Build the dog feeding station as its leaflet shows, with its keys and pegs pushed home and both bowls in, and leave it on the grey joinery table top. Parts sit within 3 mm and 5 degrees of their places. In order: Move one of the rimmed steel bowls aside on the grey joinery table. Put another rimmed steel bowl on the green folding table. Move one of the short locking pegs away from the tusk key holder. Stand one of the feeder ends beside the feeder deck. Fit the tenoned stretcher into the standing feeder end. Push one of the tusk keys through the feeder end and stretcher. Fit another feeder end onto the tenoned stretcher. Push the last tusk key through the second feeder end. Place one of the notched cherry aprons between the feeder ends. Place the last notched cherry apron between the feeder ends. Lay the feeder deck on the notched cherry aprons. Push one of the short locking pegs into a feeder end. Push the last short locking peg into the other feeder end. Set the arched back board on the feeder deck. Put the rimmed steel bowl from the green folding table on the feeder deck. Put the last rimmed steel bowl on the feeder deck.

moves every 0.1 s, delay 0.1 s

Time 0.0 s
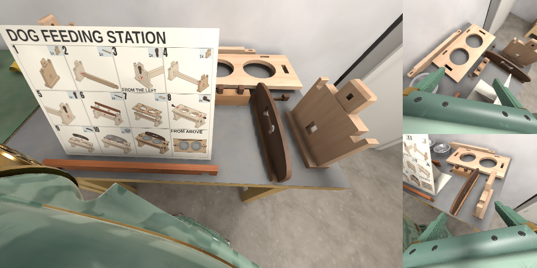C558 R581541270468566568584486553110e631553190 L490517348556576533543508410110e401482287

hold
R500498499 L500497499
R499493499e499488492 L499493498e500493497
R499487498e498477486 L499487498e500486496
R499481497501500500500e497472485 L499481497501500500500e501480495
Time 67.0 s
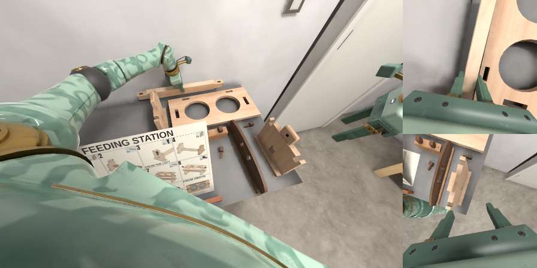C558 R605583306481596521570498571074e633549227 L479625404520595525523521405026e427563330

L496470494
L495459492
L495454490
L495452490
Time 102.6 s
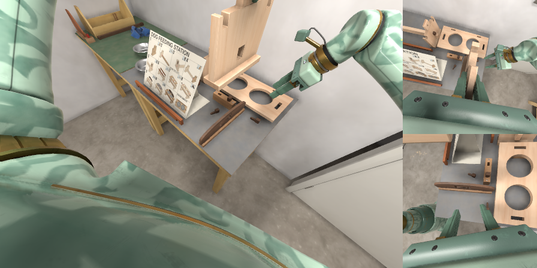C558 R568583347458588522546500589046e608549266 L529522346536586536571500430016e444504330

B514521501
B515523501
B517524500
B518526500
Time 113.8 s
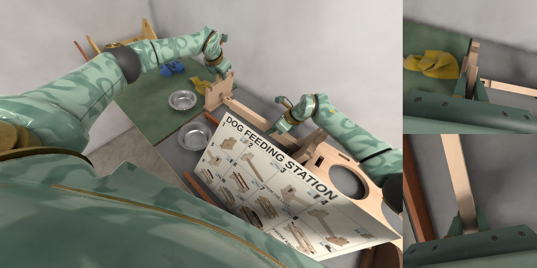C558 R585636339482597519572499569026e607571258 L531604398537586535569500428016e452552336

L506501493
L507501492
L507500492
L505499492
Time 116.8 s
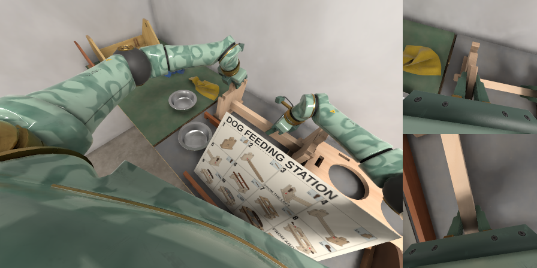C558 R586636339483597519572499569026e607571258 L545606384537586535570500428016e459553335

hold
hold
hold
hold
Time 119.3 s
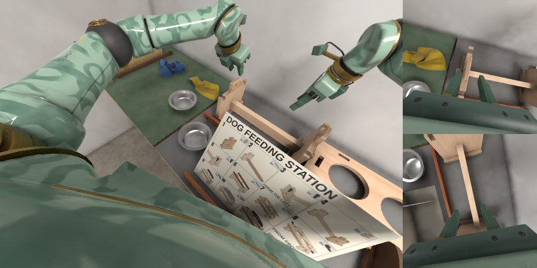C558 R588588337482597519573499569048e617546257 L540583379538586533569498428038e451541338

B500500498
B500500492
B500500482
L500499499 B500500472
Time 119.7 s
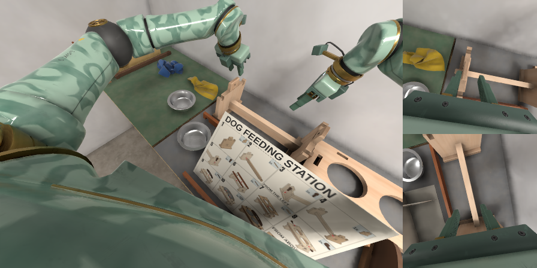C558 R588588337483597519573499569048e618546257 L540583379538586533569498428038e451541337

B501500464
B501500457
B500501448
B500501441
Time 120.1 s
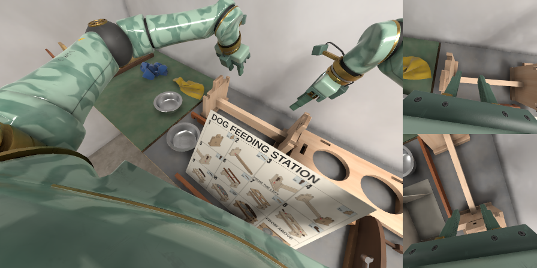C558 R588588337483597519573499569048e617546260 L540583379538586533569498428038e448541336

B501500436
B501500430
B501500426
B500500422
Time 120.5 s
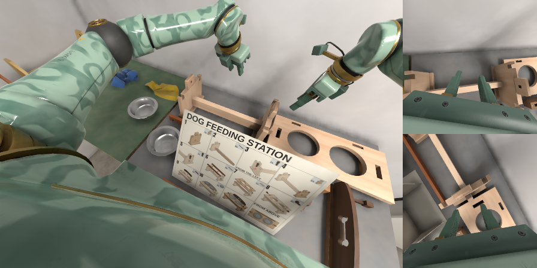C558 R588588337482597519573499569048e616546261 L540583379538586533569498428038e447541336

B500501421
B501501420
B501500421
B501500423
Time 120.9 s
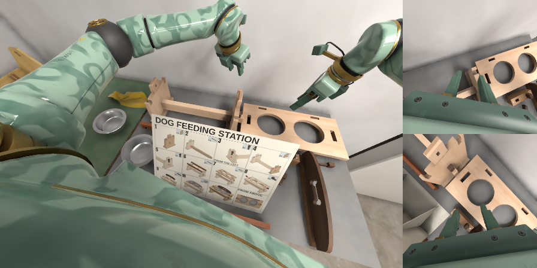C558 R588588337482597519573499569048e616546261 L540583379538586533569498428038e447541336

B501501424
B500501428
B500500432
B501500438
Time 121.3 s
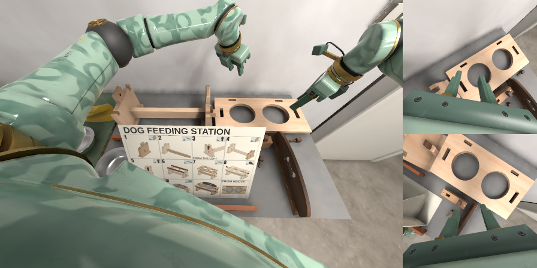C558 R588588337482597519573500569048e616546260 L540583379538586533569498428038e448541336

B501500444
B500500451
B500500459
B500500469
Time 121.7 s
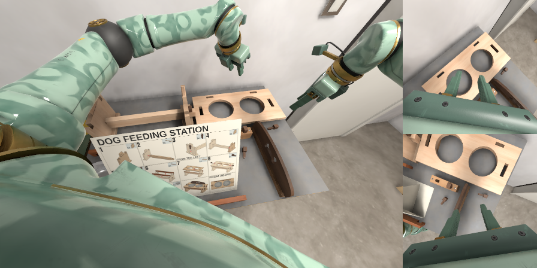C558 R588588337482597519573500569048e617546259 L540583379537587533569498428038e449541337

B500500477
B501500486
hold
hold
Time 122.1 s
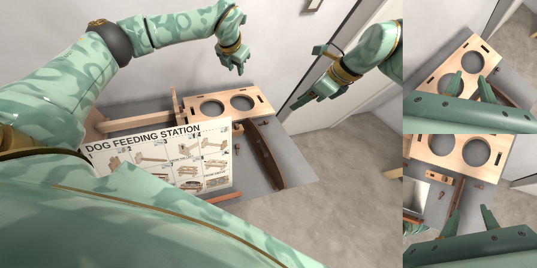C558 R588588337482597519573499569048e617546257 L540583379538586533569498428038e450541338

hold
hold
hold
hold
hold
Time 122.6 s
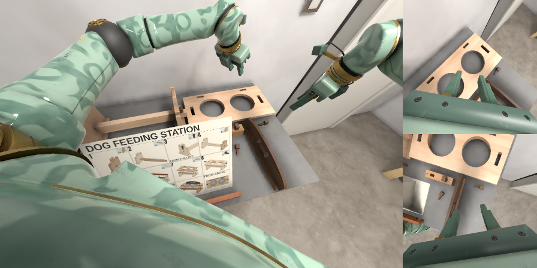C558 R588588337482597519573499569048e617546257 L540583379538586533569498428038e450541338

L498509487500505500504
L497519474500510500509
L496526466500513500500
L495530462501515500505
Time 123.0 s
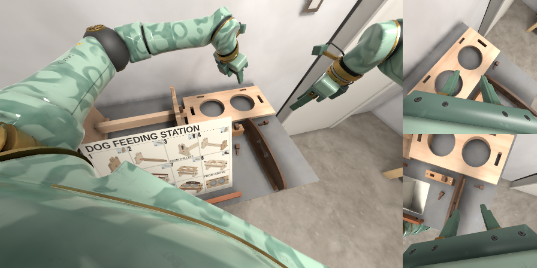C558 R588588337482597519573499569048e617546257 L539589371541586530561498421047e447544337

L495532460501516500500
L495533458500517500505
L495531459500516500500
L495531461500515500503
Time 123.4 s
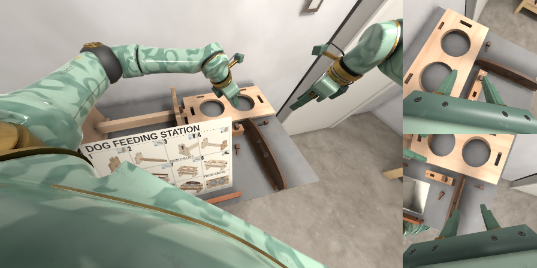C558 R588588337482597519573499569048e617546257 L537603354547586520541500409057e440551336

L498531467499514500500
L502527477499510500500
L504521488500505500500
L505514497
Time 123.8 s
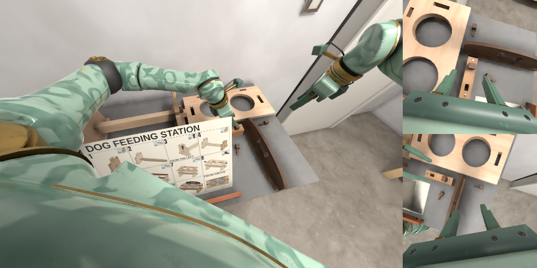C558 R588588337482597519573499569048e617546257 L537616342549586511524499403060e438559334

L504507500
L502503500
L501501500
hold
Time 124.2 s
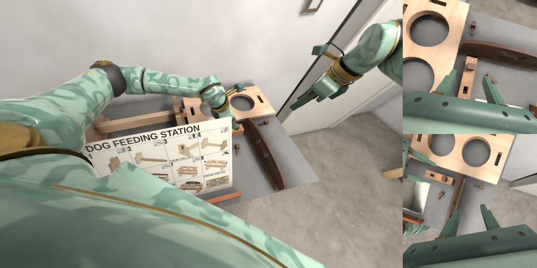C558 R588588337482597519573499569048e617546257 L538619342549586511524499403060e439561334

hold
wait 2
L504507500500501500500
L508515500500502501500
L510518500
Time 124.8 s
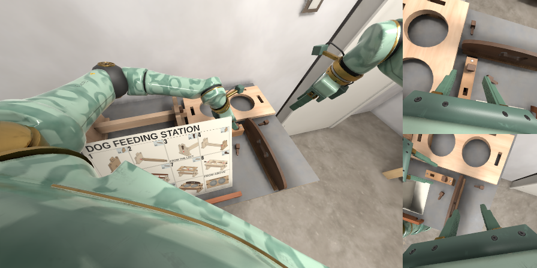C558 R588588337483597519573499569048e617546257 L540622342549586511523499403060e440562333

L509518501500501500500
L508516501
L507513501
L505510501
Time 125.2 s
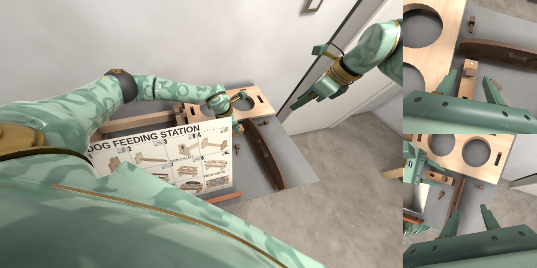C558 R588588337483597519573499569048e617546257 L544629342549587510521499402060e445566332

L503506500
hold
L500500500
L500499500
L500499500500500500460
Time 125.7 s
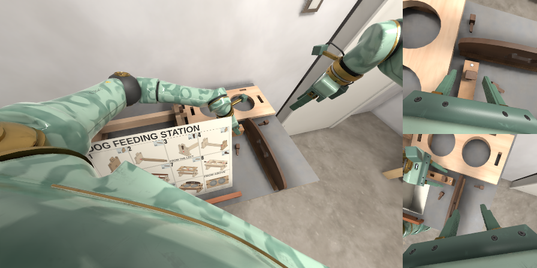C558 R588588337482597519573499569048e617546257 L545632343549587510521499402060e447568332

L500499500500500500460
L500499500500500500460
L500499499500500500476
hold
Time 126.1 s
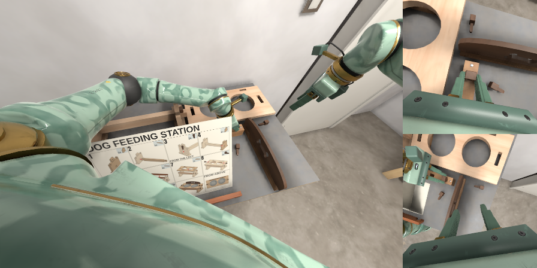C558 R588588337482597519573499569048e617546257 L545631343549587510521499402023e448568332

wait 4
L499500500
hold
L500500500
hold
hold
L500496500
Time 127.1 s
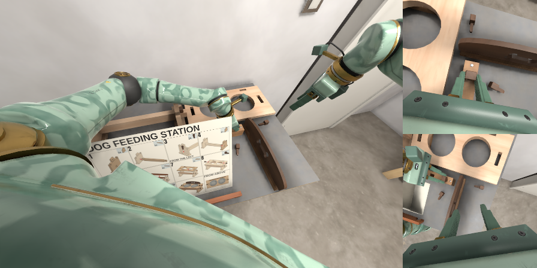C558 R588588337482597519573499569048e617546257 L545632343549587510521499402023e447568332

L500492500
L500486500
L500482499
L500478499
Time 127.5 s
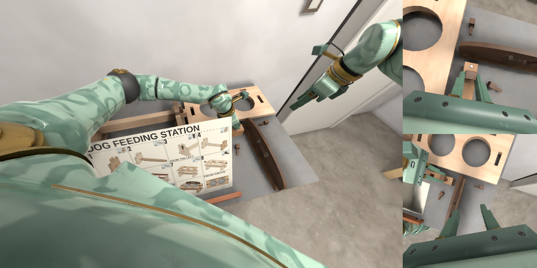C558 R588588337482597519573499569048e617546257 L545627343549587510521499402023e447566332

L500476500
L500480500
L499486499
L499492499
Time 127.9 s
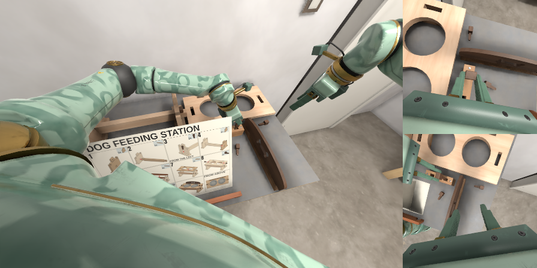C558 R588588337482597519573499569048e617546257 L545618343549587510521499402023e446562334

L500495500
hold
hold
hold
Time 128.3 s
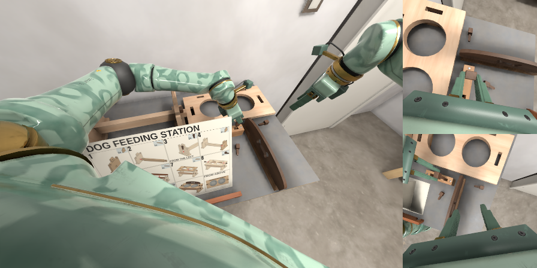C558 R588588337482597519573499569048e617546257 L545617343549587510521499402023e446560334

L500486500
L500470500
L499459499
L500454499
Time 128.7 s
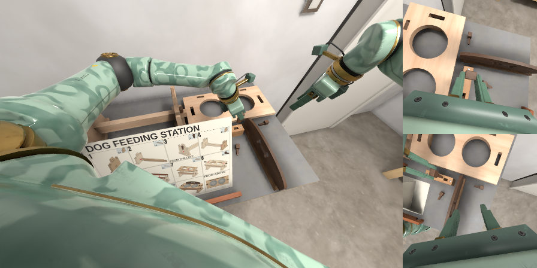C558 R588588337482597519573499569048e617546257 L545608343549586510521499402023e446557335

L500456499500500500500
L500459500
L500468500
L500478500
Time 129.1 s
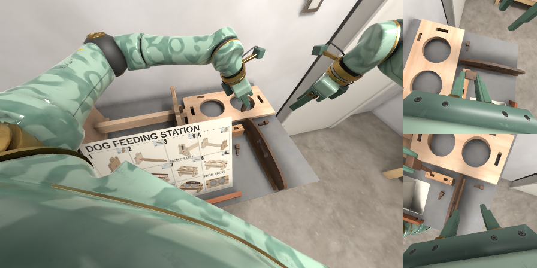C558 R588588337482597519573499569048e617546257 L545589343549586510521500402023e445547337

L500486500
L500492499
hold
hold
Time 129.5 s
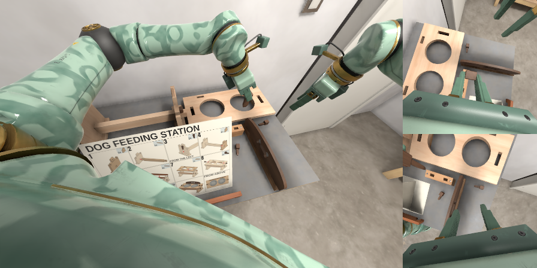C558 R588588337482597519573499569048e617546257 L545584343549586510521499402023e446543337

hold
B498502504
B491507514
L498499500 B482514529
B474521543
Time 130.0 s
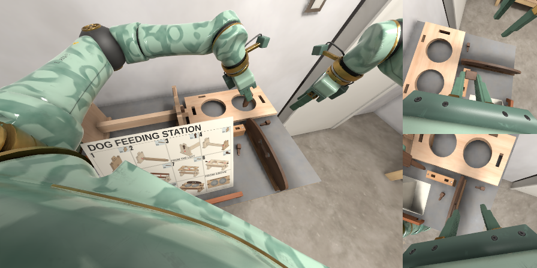C558 R588589337482596519573500569048e616546257 L545585342549587510521499402023e445543337

B467526553
B463528559
B464528559
B465527556
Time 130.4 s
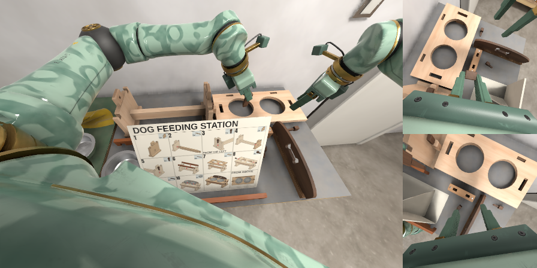C558 R588588337482597519572500569048e618546257 L545584343549586510521499402023e446543337

B470524549
B477518537
B487510522
B495504509
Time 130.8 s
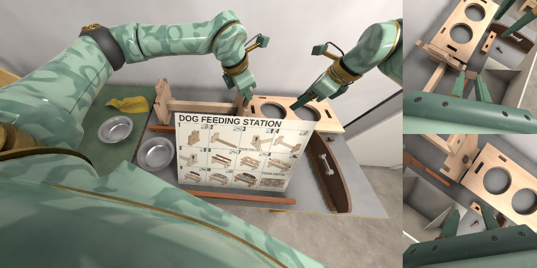C558 R588588337483597519573499569048e619546257 L546584343550586510521499402023e447543338

hold
hold
hold
hold
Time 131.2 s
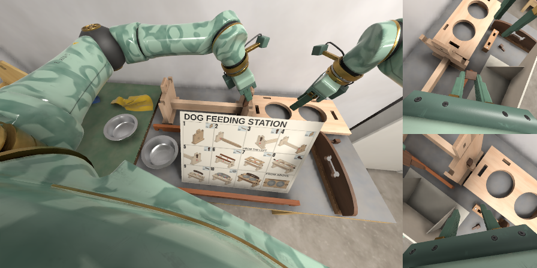C558 R588588337482597519573500569048e617546257 L545584343549587510521499402023e445543337

hold
hold
L489489504500501500500
L477478509500502500500
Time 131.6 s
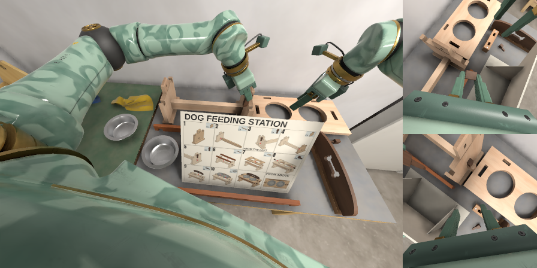C558 R588588337482597519573499569048e617546257 L545584343549586510521499402023e446543337

L468471512500503500500
L464468515500503500500
L461469516500503500500
L460471517500504500500
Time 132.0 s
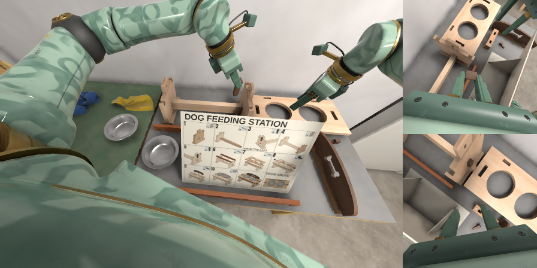C558 R588588337482597519573499569048e617546257 L533573348550586509518500402023e434537336

L458476517499504501500
L456480518499503501500
L453485520500503500500
L453490520500503500500
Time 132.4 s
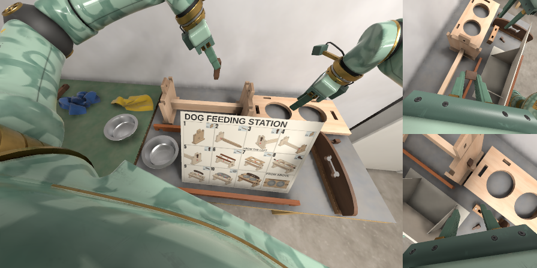C558 R588588337482597519573499569048e617546257 L514562356550586506513499401023e419533332

L452494520500503501500
L452498520500503501500
L453500520500503500500
L452500520500503500500
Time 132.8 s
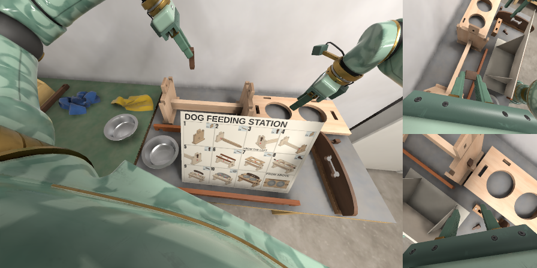C558 R588588337482597519573499569048e617546257 L490559367551586503507499400023e405533324

L451501520500504501500
L453503520500504501500
L455511519500503501500
L458521517501504500500
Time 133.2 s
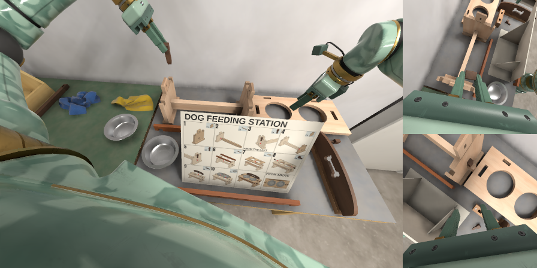C558 R588588337482597519573499569048e617546257 L469560376551586500502499400023e399534320

L467533513501504500500
L477542509500504501500
L487548505500504501500
L495551502500503500500
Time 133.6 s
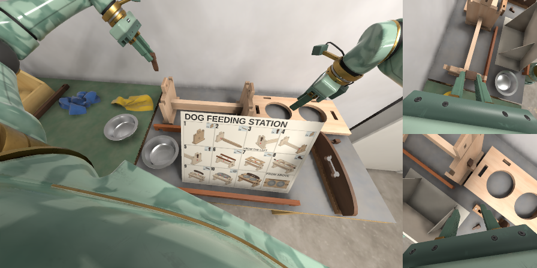C558 R588588337483597519573499569048e618546257 L457574381550586497496499400023e397537318

L498551500500503500500
L500550499501503500500
L500547499501502500500e504511503
L500540499500502500500
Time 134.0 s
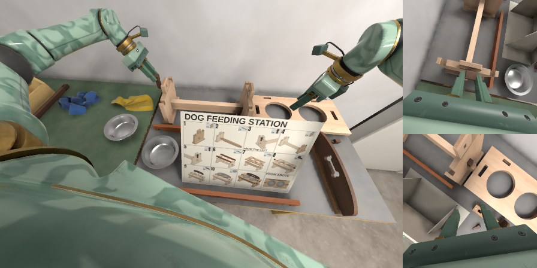C558 R588588337483597519573499569048e617546257 L456599382550586495491499400023e398545319

L499528499
L500517499
L500508499
L500504499
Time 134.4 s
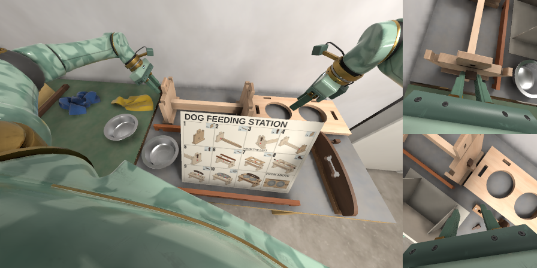C558 R588588337483597519573499569048e617546257 L456611381550586494489499401023e400547320

hold
hold
hold
L501501500
L503504501501500500500
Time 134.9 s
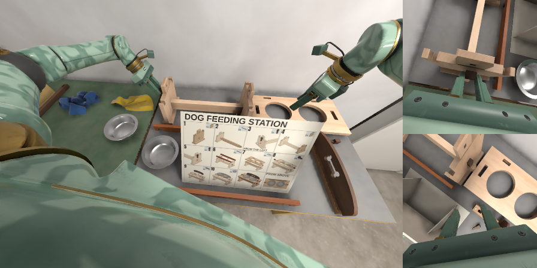C558 R588588337482597519573499569048e617546257 L455611381550586494489499401023e400548320

L504507501
L504508500501499500500
L502509500
L501509500
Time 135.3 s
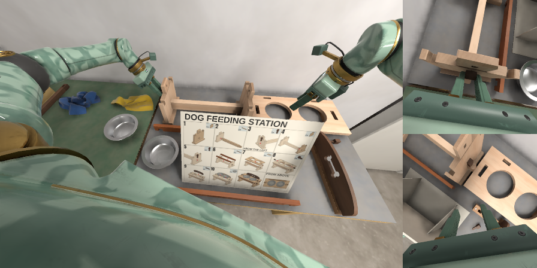C558 R588588337482597519573499569048e617546257 L457614382550586495490500401023e401549320

L500511500
L500513499
L500515499
L500515500
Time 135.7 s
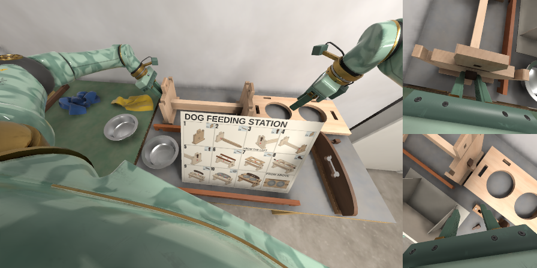C558 R588588337482597519573499569048e617546257 L457619382550586495490500400023e402551321

L500514500
L499512499
L499510499
L500506500
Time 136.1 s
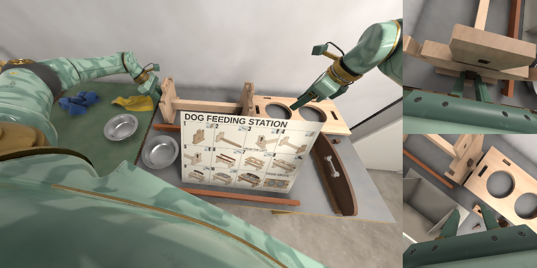C558 R588588337482597519573499569048e617546257 L457626382550586495490500400023e403554321

L500507500
hold
hold
L499503499
L499501499500500500523
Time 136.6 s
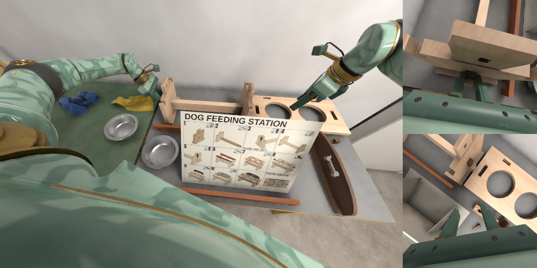C558 R588588337482597519573499569048e617546258 L457626383551586496490501400023e404554322

L500500500
L500499500
hold
hold
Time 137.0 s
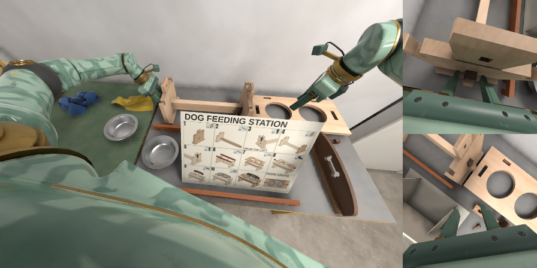C558 R588588337482597519573499569048e617546257 L457626382551586496490501400046e404554321

hold
L496493500
L492485500500501500500
L488477500
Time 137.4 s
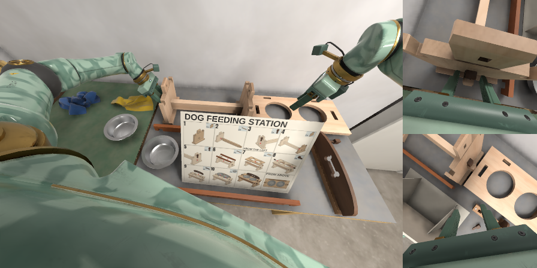C558 R588588337482597519573499569048e617546257 L457625382551586496490501400046e403553321

L486471499
L490463498
L495456497
L502452494
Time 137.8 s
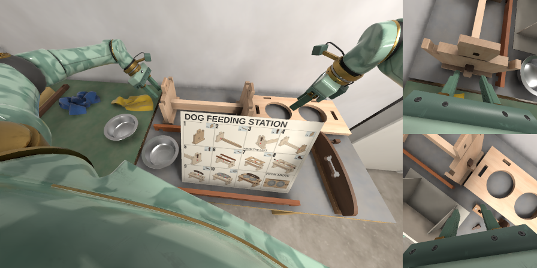C558 R588588337482597519573499569048e617546257 L452612382551586495490501401046e398548318

L508452490
L512454484
L517461479
L524484473
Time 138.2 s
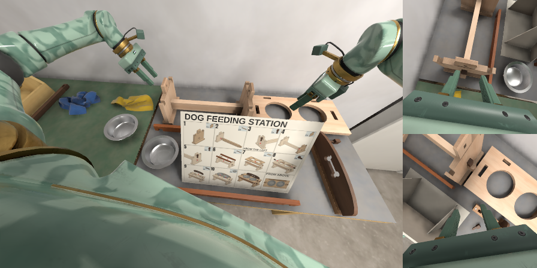C558 R588588337482597519573499569048e617546257 L454591378551586496490501401046e394542315

L530507470499500501503
L533521470
L533527473
L532531475e504505504
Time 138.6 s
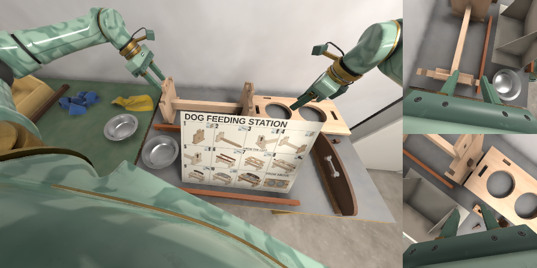C558 R588588337482597519573499569048e617546257 L468593364549587495490500401049e392543313

L532532476
L531532476
L530533477500500499503
L528535478
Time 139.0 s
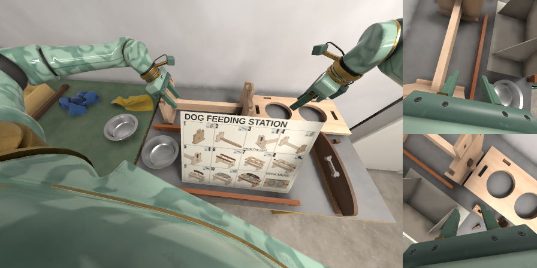C558 R588588337483597519573499569048e617546257 L481605355550587495490500401049e395545316

L525537479
L520535484
L516531490
L511522495
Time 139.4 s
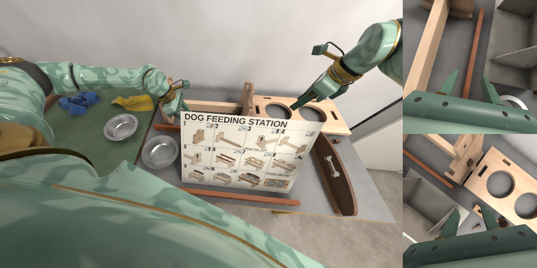C558 R588588337483597519573499569048e617546257 L492621346550586495490500401052e401552320

L507514498
L504507499
L501503500
L500501500
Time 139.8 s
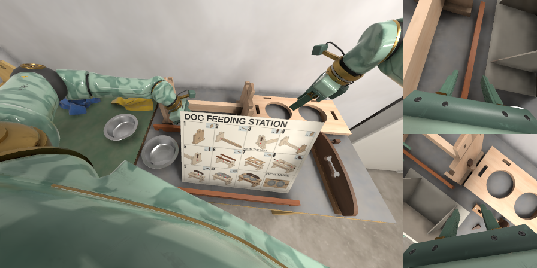C558 R588588337483597519573499569048e617546257 L496629345550586495490500401052e405556321

hold
hold
L504508499
L509516499501501501500
